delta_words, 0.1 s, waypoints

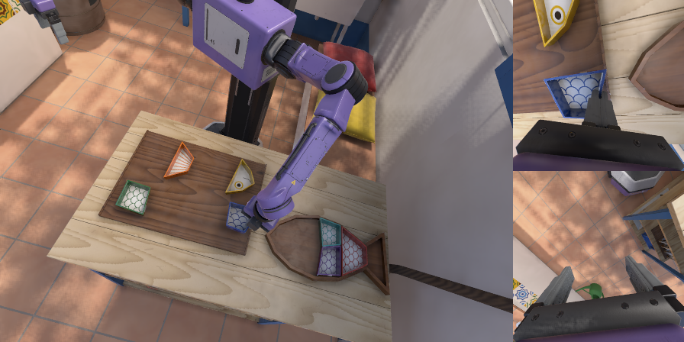R -575 657 864, 0 100 0, 77 0 -63, 94. L 132 784 280, -12 99 7, 83 14 -53, 3. Base. Camera 879, 16 85 51, 98 -19 0

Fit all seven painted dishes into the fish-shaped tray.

R right 0 tipaway 0 L right 38 up 3 near 3 cw 16 close 3 B500500499
